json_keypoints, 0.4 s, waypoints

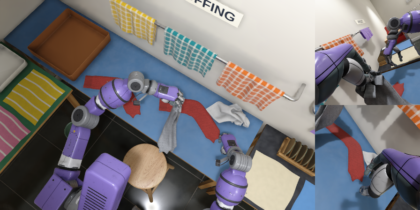R 672 -280 918, 0 0 -100, 82 58 0, 30, tips 15 24 124, 21 69 125, 4 69 126, -13 70 122. L 676 -12 1068, 20 -49 -85, -31 79 -53, 0, tips 17 -39 124, 22 -54 127, 5 -51 125, -12 -47 122. Base. Camera 283 -156 2126, 30 19 -93, 57 -82 1
{"right": {"points": [671.6, -279.9, 1037.6, 651.0, -294.1, 917.6, 692.0, -265.2, 917.6], "thumb": [15.4, 24.1, 124.2], "index": [20.9, 69.2, 125.3], "middle": [3.9, 69.3, 125.5], "ring": [-12.7, 69.7, 121.6]}, "left": {"points": [652.2, 47.2, 1169.8, 672.5, -3.7, 1062.6, 678.8, -19.5, 1073.2], "thumb": [17.2, -39.3, 124.2], "index": [22.2, -53.6, 126.6], "middle": [5.2, -50.6, 124.8], "ring": [-12.1, -46.9, 122.0]}, "base": [0.0, 0.0, 0.000]}

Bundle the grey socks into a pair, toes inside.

{"right": {"points": [671.5, -279.8, 1037.7, 650.9, -294.0, 917.7, 692.0, -265.1, 917.8], "thumb": [15.4, 23.7, 124.0], "index": [20.9, 69.0, 125.3], "middle": [4.0, 69.9, 125.6], "ring": [-12.8, 70.2, 121.7]}, "left": {"points": [673.9, 37.8, 1155.6, 704.4, -8.0, 1048.5, 713.6, -22.2, 1059.1], "thumb": [19.8, -75.8, 104.2], "index": [18.2, -28.5, 113.7], "middle": [5.0, -40.6, 119.1], "ring": [-12.1, -46.8, 122.0]}}
